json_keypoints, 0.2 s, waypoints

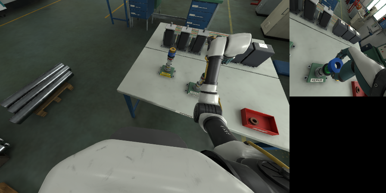R 574 -371 266, 0 0 -100, 82 -58 0, 47, tips 15 15 125, 24 77 125, 6 77 125, -10 43 56, -22 42 51. Base. Camera 59 3 693, 50 6 -86, 11 -99 0
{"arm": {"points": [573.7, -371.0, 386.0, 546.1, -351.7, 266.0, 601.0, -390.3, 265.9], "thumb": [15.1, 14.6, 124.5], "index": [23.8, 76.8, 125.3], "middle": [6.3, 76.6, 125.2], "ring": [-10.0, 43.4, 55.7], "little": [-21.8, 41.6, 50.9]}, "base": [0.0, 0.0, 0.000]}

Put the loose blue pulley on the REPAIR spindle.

{"arm": {"points": [573.1, -370.8, 377.9, 551.6, -355.4, 257.9, 594.7, -385.7, 257.9], "thumb": [17.3, 43.8, 117.6], "index": [22.3, 61.2, 122.3], "middle": [6.1, 61.7, 121.1], "ring": [-10.2, 43.7, 55.5], "little": [-21.2, 41.1, 51.6]}, "base": [-0.2, 0.8, 0.000]}
